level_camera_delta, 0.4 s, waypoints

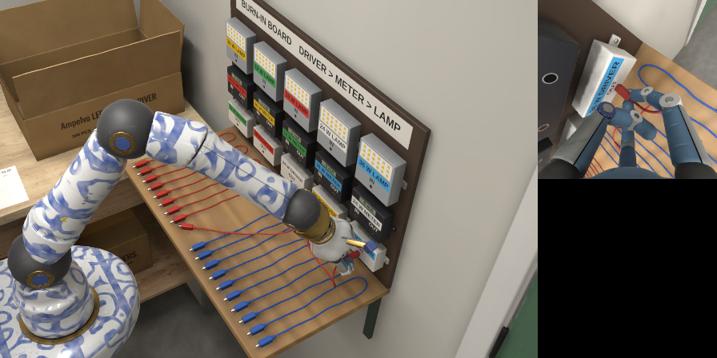R 184 981 817, 46 84 29, -71 54 -44, 18, tips 0 27 99, 10 8 143, -9 7 143. Base. Camera 1053, 1 68 73, 100 -2 0

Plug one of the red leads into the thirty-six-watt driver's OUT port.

R503500502500500499505t500500500i505502499m494503499 B500500500
